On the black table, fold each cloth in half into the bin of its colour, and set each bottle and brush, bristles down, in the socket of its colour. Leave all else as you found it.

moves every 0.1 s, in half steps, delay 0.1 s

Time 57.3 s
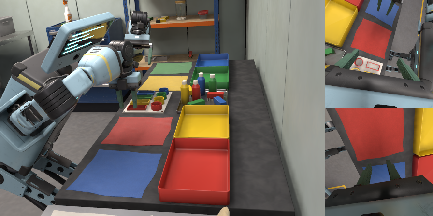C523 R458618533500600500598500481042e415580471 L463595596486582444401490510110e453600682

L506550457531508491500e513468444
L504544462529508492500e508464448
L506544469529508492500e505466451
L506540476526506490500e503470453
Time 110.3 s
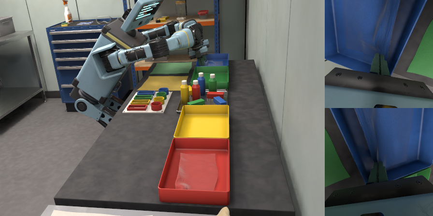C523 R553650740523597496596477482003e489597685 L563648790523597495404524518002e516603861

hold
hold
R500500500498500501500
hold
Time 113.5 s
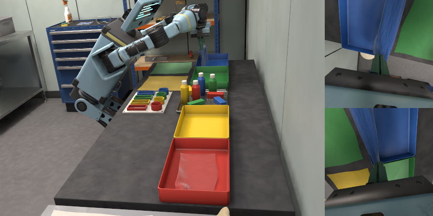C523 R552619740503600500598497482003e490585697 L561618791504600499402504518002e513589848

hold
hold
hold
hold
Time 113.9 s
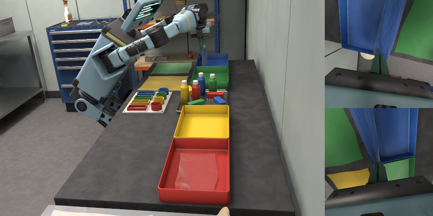C523 R552619740503600500598497482003e490585697 L561618791504600499402504518002e513589848

hold
hold
hold
hold
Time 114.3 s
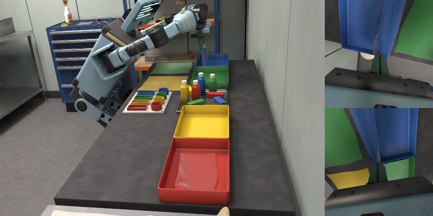C523 R552619740503600500598497482003e490585697 L561618791504600499402504518002e513589848

hold
hold
hold
hold
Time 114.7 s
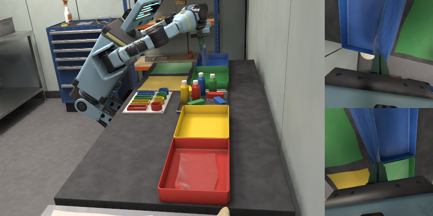C523 R552619740503600500598497482003e490585697 L561618791504600499402504518002e513589848

hold
hold
hold
hold
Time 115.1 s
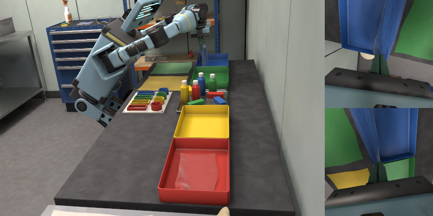C523 R552619740503600500598497482003e490585697 L561618791504600499402504518002e513589848

hold
R496496501 L496494501501500502500
R490490501 L492488502
R484482502499500502500 L486482502502500501500
R480478504 L478478504502500501500
R474478505501500502500 L474478505501500502500
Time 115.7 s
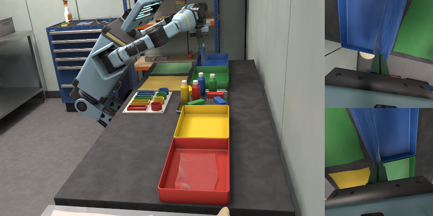C523 R549617741502600500598497482003e489584697 L559615791503600500402503518002e513587848

R470478504501500504500 L471480508501500504500
R468486505 L469486507501500504500
R466494505 L469492507e494492523
R464500506501500502500 L464500506501500502500e494492524
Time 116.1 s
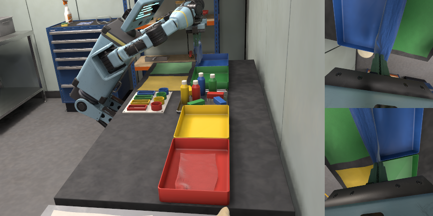C523 R544613742501600500598499482003e487582695 L553611792501600500402501518002e512586850

R460502507 L460502507
R462506507 L463506508
R464508506e488494480 L465508508
R470512504 L470512504
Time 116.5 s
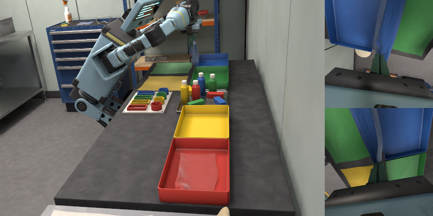C523 R536613744501600500598499482003e485582690 L545612794501600500402501518002e511585857

R476516503 L476516505
R482528503 L482528503
R488536503 L488536503
R498534501 L499534502
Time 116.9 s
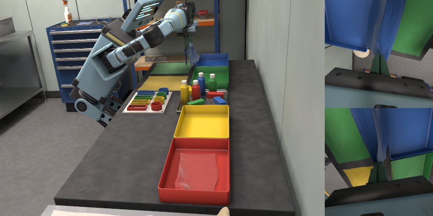C523 R530617744500600500598500482003e484582686 L539616795500600500402500518002e511587861

R508526498 L508526500
R523518493 L522518496
R535514492 L534516495e504504486
R540514493 L540514493e505500480
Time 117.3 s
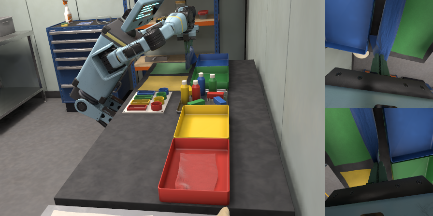C523 R532623744500600500598500482003e485585685 L541622794500600500402500518002e512591861

R540514493 L540512493
R537510492499500498500 L538512493499500498500
R535510492499500496500 L536510494
R535510492 L536508494499500496500
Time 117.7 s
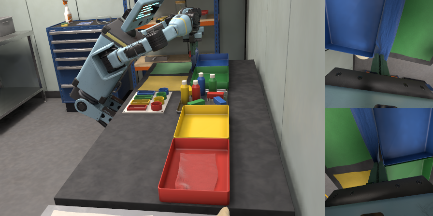C523 R541626742501600500598499482003e488588689 L551625793501600500402501518002e514592856

R536510494498500499500 L536510494
R536508494497500497500 L536510494
R535508492499500496500 L536510496501500498500
R535510492 L534512495501500496500
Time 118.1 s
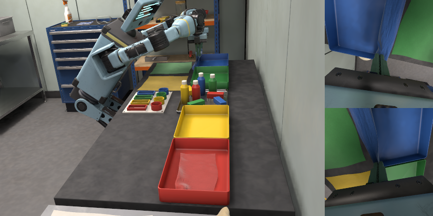C523 R548628741502600499598498482003e490589692 L557627791502600499402502518002e515593852

R533514493499500496500 L532514495498500494500
R534516495498500494500 L532516495498500494500
R533518493498500494500 L534518495501500496500
R531520493498500494500 L534520495501500496500
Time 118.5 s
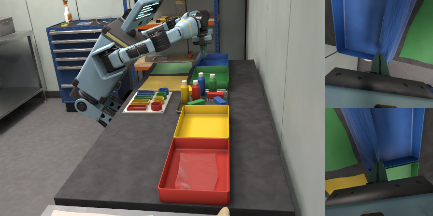C523 R557632740506600499598494482003e492592697 L566630790506600499402506518002e516596847

R531520493498500494500 L531520493498500494500
R531520493498500494500 L530520496498500494500e501502487
R531520493498500494500 L530520496500500494500
R531520493498500494500 L532520495500500494500
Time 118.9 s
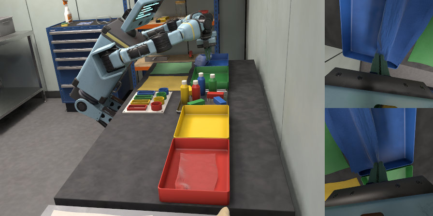C523 R563636738509600498598491482003e493594699 L572634789509600498402509518002e516597844

R531520493498500494500 L532522495498500494500
R531522493498500494500 L530524496498502494500
R529522494498500492500 L530522496500500492500
R529522494500500492500 L530522496500500492500
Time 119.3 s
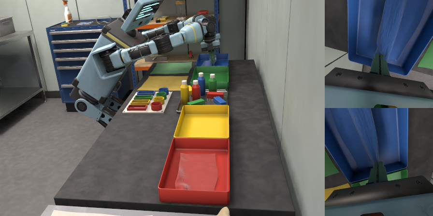C523 R570640737513599497597487482003e495597703 L579639787513599497403513518002e517599840

R529522494498500494500 L529522494500500494500
R529522494498500494500 L530522496498500494500
R529522494498500494500 L530522496498500494500
R527520494498500494500 L526520495500500494500
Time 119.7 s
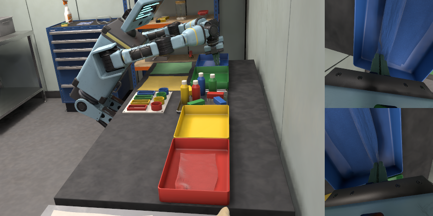C523 R576645736518598497597482482003e496600706 L586644786518598497403518518002e517602836

R524516495498500494500 L522516496500500494500
R517512495 L518512497
R512508497499500496500 L512508499
R508504498 L506504500
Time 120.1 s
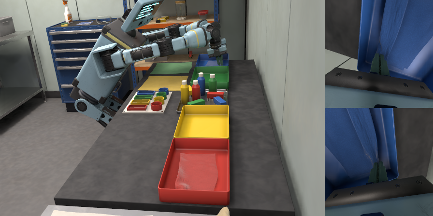C523 R581649735521598496596479482003e498603710 L590647785522598496404522518002e517605832

hold
hold
R499500498500500500521 L500500500499500498522
hold
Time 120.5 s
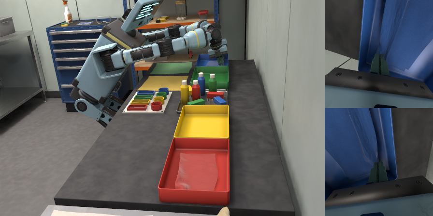C523 R582649735522597496596477483003e498603710 L591648785522598496404522518002e517605832

L500500500
hold
hold
R501500502
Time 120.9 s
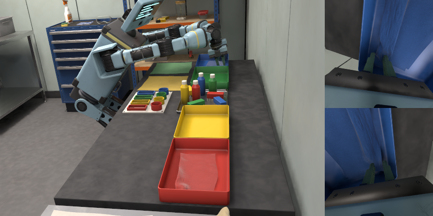C523 R582649735522597496596477482024e498603710 L591648785522597496404523518024e517605832

hold
hold
hold
R498490501 L500490500
R498478501 L498478501
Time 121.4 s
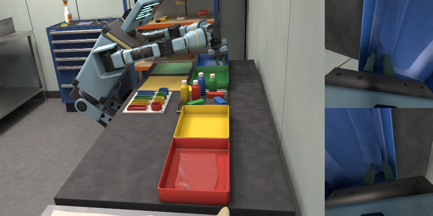C523 R582649735522597496596477483024e498603710 L591648785522597496404523518024e517605832

R494466502 L494466500
R490460503 L490460501501500502500
R484458502501500504500 L487458504501500504500
R480460504500500508500 L482460503502500506500
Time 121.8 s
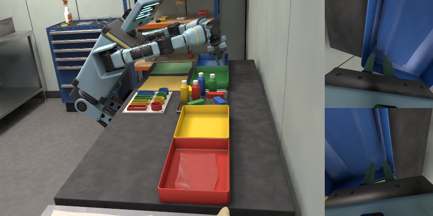C523 R581643735522597496596477483024e497600710 L590641785522597496404522518024e516602832

R474464505500500508500 L474464505502500508500
R469466507502500508500 L469466507502500508500
R460468505502502508500 L463468508502498508500e497478526
R458472508502500508500 L458472508502498508500e495476533
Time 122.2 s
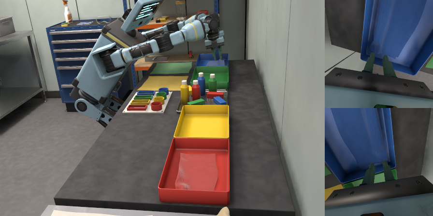C523 R574634736516599497597483482024e495594708 L584632787516599497403517518024e516596834

R464480506502500506500 L465478508502500506500
R473486506499500504500 L473486506499500504500
R484494502 L484494502
R494500502501500502500 L496500501501500502500
